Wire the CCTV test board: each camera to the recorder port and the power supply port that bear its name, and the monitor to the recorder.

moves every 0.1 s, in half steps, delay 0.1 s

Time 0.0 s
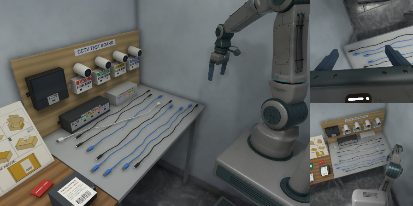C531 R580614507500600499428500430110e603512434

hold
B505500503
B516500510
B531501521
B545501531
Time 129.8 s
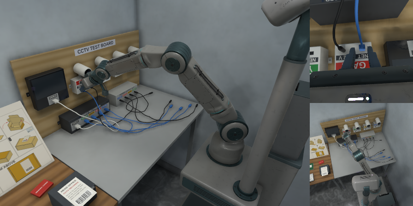C531 R407632498438565543443500418028e519566438

R600492529496532496500
R603506537494536494500
R603518540494538494500
R602526543493538496500
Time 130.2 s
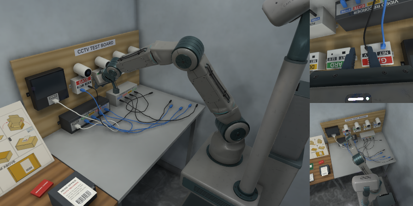C531 R430631504452569555424499435028e528559427

R601530541493538496500
R601534544496538496500
R600538543496538496500
R600538540493536496500
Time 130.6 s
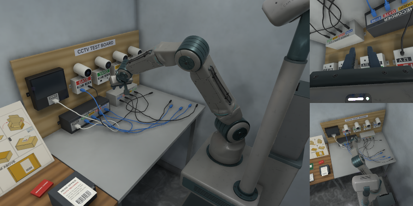C531 R452638514471572563409499459028e528559423

R600540540493536498500
R600542540493536498500
R597542540493536498500
R597542540493536498500
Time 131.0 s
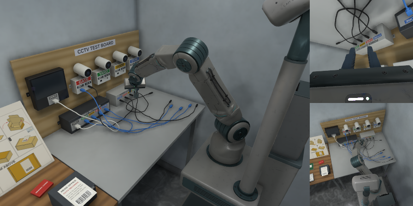C531 R471646521487576564402499481028e527560423

R597542537493534498500
R598544536494532500500
R597542537494534500500
R597540537494534500500
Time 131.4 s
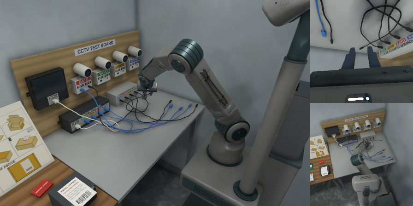C531 R495656530506579561401499510028e523562429

R597542537494532500500
R597540534494532500500
R590540533494530503500
R580538531494526503500
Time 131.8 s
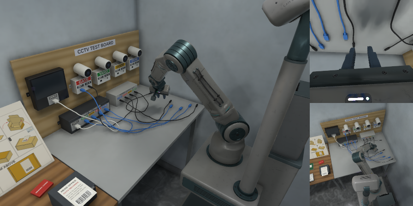C531 R516665538520582554406500535028e520565439

R560534522496520501500
R537530512497512500500
R515518505
hold
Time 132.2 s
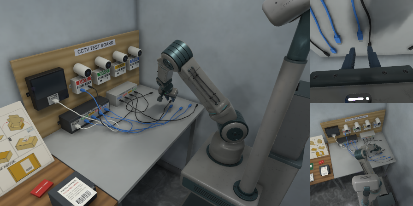C531 R527672542525583549411500546028e518567446

hold
hold
hold
hold
R500506500507500496500
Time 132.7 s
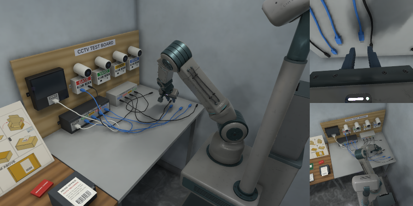C531 R528672543526583549411500546028e518568446

R500512503516500493500
R499518504520498489500
R500524506524498488500
R500530506524498488500
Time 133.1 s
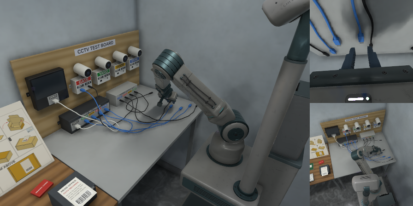C531 R528676543530575559411500546028e511575442

R499534504523498489500
R501532504516498493500
R501530501507498496500
R501518499
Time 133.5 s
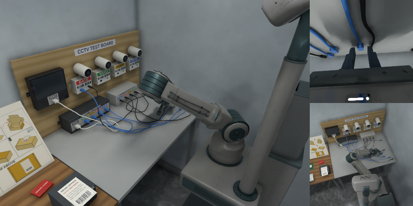C531 R528683544534564569410500544028e497595434

hold
hold
R500504500499500501472
hold
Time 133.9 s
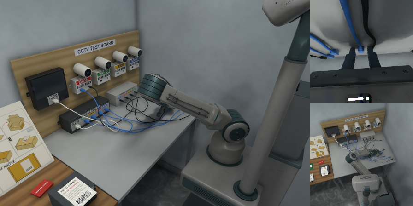C531 R528683544534563570410500544028e496595433

R496504501499500501500
hold
hold
hold
R496484501
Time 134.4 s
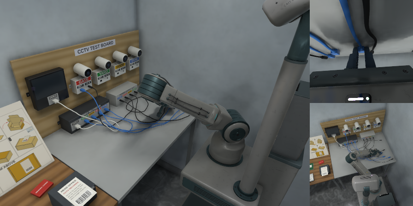C531 R528683544535563569411500545014e496596433

R489462500497496503500
R470448492494486503500
R446446488491476503500
R430454485490470504500
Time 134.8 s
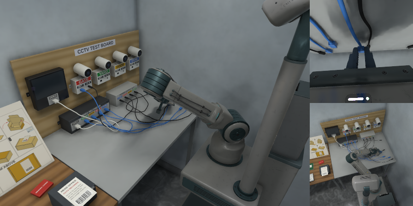C531 R523675543528566569407500538014e503584431

R422462486490468504500
R417468486490466501500
R415470484493466501500
R415470484494466500500
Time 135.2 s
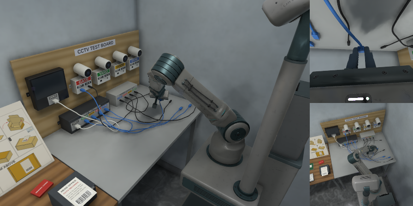C531 R508668540512571569401500517014e511574430

R414468483496464501500
R414468483497464500500
R415468481497464500500
R415468481500466500500
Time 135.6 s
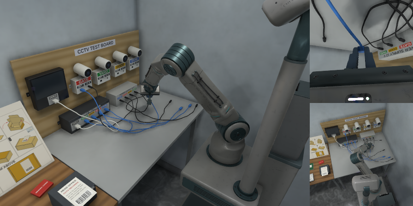C531 R487660536492574567401501487014e521564432

R417466483501466501500
R417466483501464501500
R418464482501464501500
R421464482504464501500
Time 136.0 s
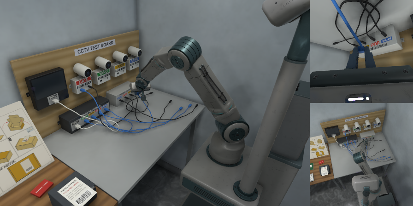C531 R469653532474573563408500461014e527560437

R423466480506464503500
R423466480504466504500
R424464482504466504500
R423464483506466506500
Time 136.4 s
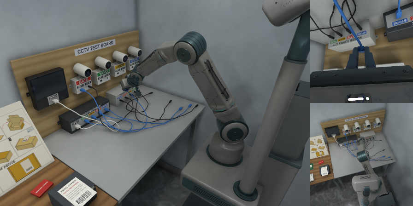C531 R454646528459571557419500441014e530558442

R424466484507466507500
R427470490507468507500
R431474497507472507500
R443484507503482506500
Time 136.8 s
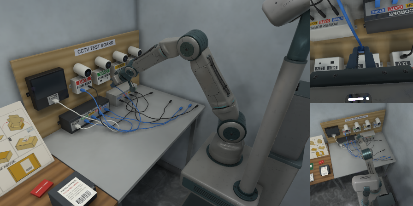C531 R437639525442566548436501423014e533558452

R460492513501492504500
R480498508
R494500503
hold
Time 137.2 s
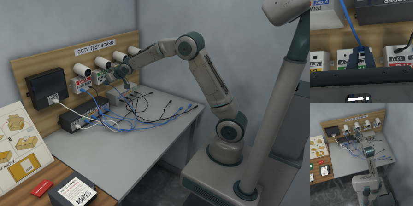C531 R428636527436563544443500418014e532561459

hold
R501500499500498500500
hold
R499498501
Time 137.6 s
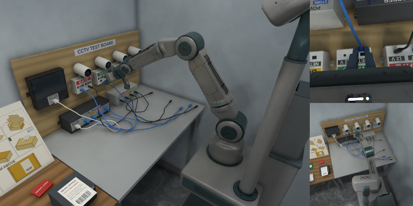C531 R428636527436563544444500417014e533561460

R494494503
R493492504499500499500
R493494504
R491498506500498500500
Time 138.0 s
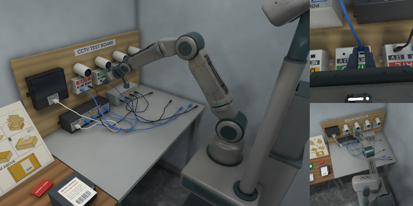C531 R427635527436563544444500417014e533561461

R490500507
R490500507
R489500508
R486500508
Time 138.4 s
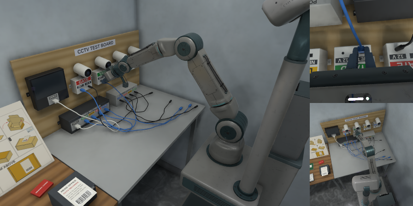C531 R424635528436564543445500417014e531563463

R483500511
R483500511
R480500514
R481500512
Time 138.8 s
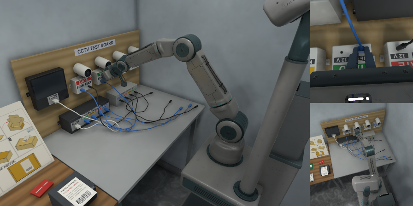C531 R422635530437564543445501417014e530564464

R481500512
hold
hold
R491500506500500503500
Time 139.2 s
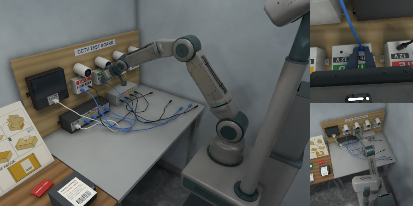C531 R422635530437565542445501417014e530565465

R499500499500498500514
R500500497
R501500499
hold
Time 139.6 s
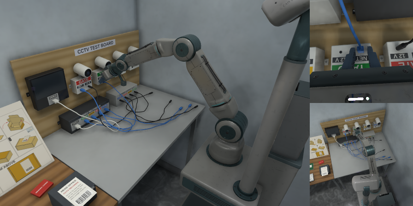C531 R422635530437565542445501416028e531564465

R504496499
R519486490500502500500
R536474485500504500500
R548474504499514499500
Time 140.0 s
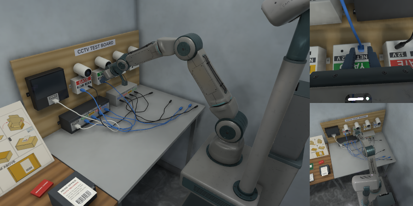C531 R425633528437565542445501417028e532562464

R553482529496528496500e506484472
R553498546494534494500
R553512555494536494500
R551524559494538494500
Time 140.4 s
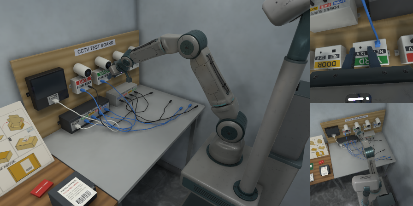C531 R438631537451569553427500432028e533559457

R551530559496538496503
R554532559496536496500
R556536558494536497500
R557540559493538498500
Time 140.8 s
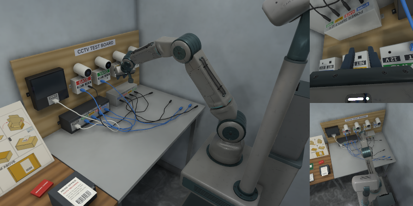C531 R448637548467572561412501452031e528562456

R558544558493538498500
R561546558493536496500
R561546558494536497500
R563546556493536498500
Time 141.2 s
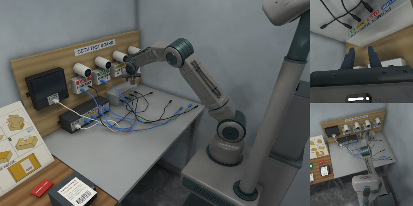C531 R463648563489576564402501482031e521570462

R563546556493536501500
R563546556494538500500
R564546555494538500500
R563546553493536501500
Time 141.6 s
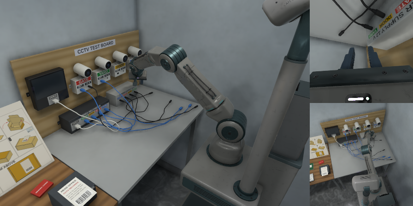C531 R475657573505579562400500507031e517577468

R565542556493536501500
R560542553493534501500
R553540546494530503500
R539536535496522501500
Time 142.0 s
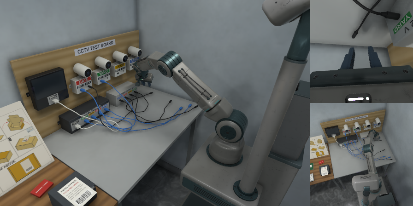C531 R488667585519582554406500533031e516587479

R524530522499514501500
R508518509500506500500
R503504503500502500500
hold
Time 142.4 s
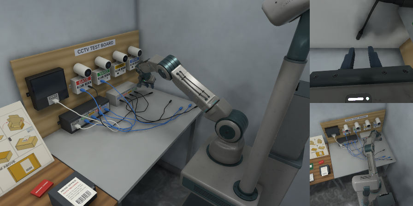C531 R493672589523583551409500542031e516594485

hold
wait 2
R499500499
hold
hold
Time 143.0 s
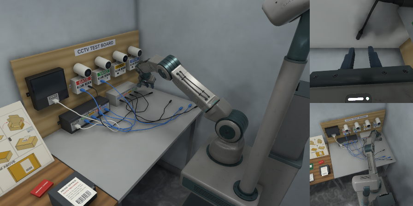C531 R493672589523583551409500542031e516594485

hold
R501508501507500496500
R503514503514500495500
R503520503520500492500
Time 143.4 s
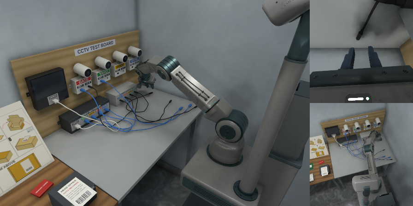C531 R493673589525581554409500542031e515594484

R506524503524502488500
R503534503524502488500
R501538504523500489500
R503534503516500493500
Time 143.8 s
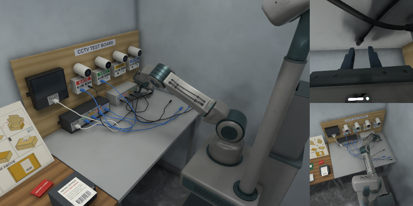C531 R494679590531568566410500543031e506602478

R501528501
R503516500
hold
R503506500500500500469
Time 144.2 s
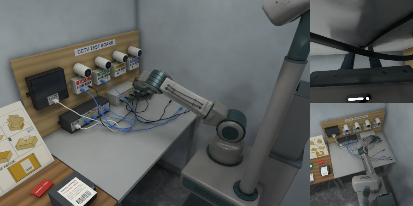C531 R494683590532564570409500542030e502608475

hold
hold
hold
hold
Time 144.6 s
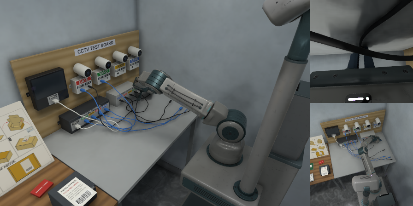C531 R494683590533564570409500543010e502608475

hold
R497484500497498500500
R493460496497496500500
R482440481494486503500
R467438465490474504500
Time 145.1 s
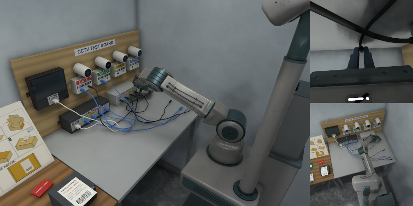C531 R493678589530565570408500540010e503605474

R455446457487468504500
R450458454489464503500
R447464454491464503500
R446464452493464501500
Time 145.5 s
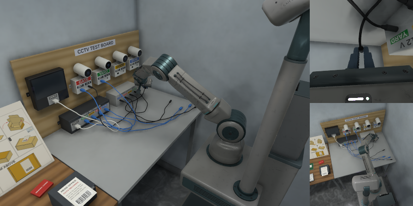C531 R483667580511571569401500516010e509588469

R447466451494462500500
R447466451494462500500
R447466451497464500500
R447464451500464500500
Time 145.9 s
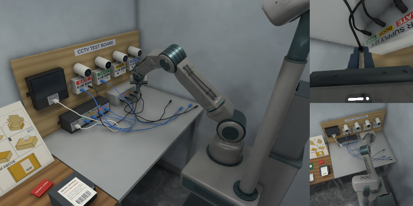C531 R470659568489574567401500484010e518574464

R447466448500462500500
R450464448500462500500
R450464448501462501500
R450464448503462503500
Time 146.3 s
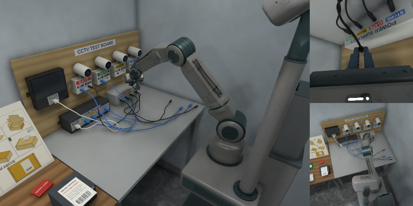C531 R460652558473574562408500460010e524568462

R451464447504464504500
R454464447507464504500
R454464447507464504500
R453464448506464506500
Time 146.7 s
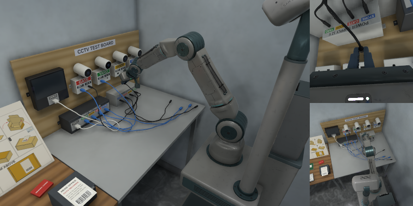C531 R449644546454570555423501436010e532561462

R451468455506466509500
R451472464506468509500
R454482484503478506500
R462490501501488504500
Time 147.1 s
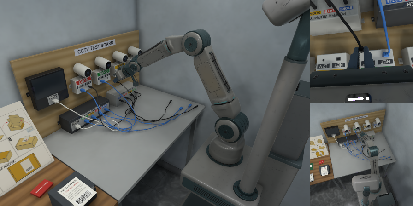C531 R439637537439565545441500419010e540559466

R476498504
R491498503501498501500
hold
hold
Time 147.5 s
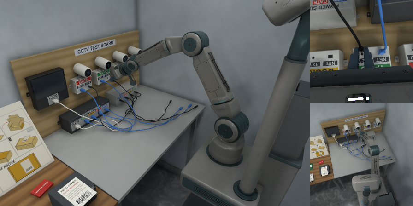C531 R434636538436564543444500417010e540561471

hold
hold
R497496500
R493494501
R491494503
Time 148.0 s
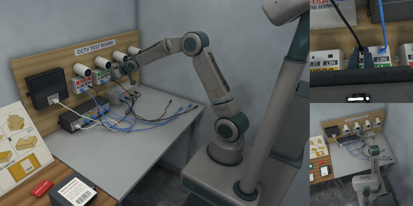C531 R434636538436564543444500417010e540561471

R491494506
R490496507
R490498507
R489500508
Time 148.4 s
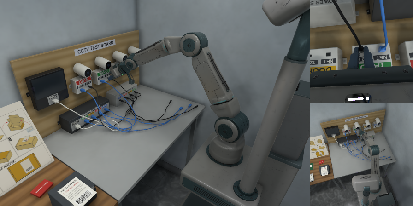C531 R432635539436564543444500417010e538563472

R487500510
R489500505501500499500
R494500503
hold
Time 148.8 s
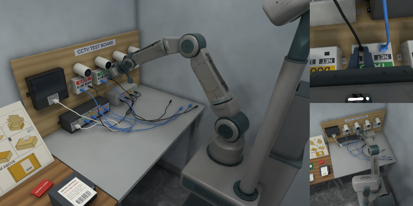C531 R431635540437564543444501417010e537564473

hold
R487500510
R480500514
R481500512
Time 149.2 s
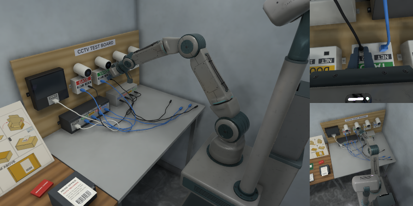C531 R430635541437565543444501417010e537564473

hold
hold
R494500503501500501500
R500500500500500500515
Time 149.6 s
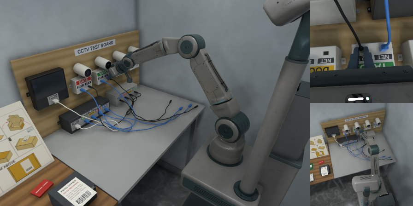C531 R429635541438565543444501417010e536565474

R501502499
hold
hold
R504496499
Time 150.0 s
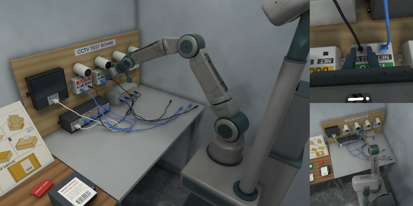C531 R429635541438565543444501417025e536564474

R519486488500502500500
R537476478500504497500
R558472474496514493500
R574478479490524490500e531462451
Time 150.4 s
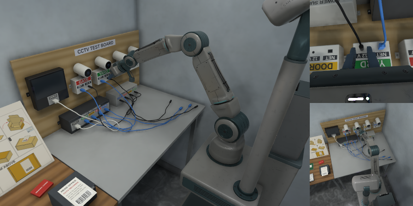C531 R435632537440566544442501419025e539561470

R579492484488530487500
R582506493488534487500
R579516496489536488500
R581520497489536491500
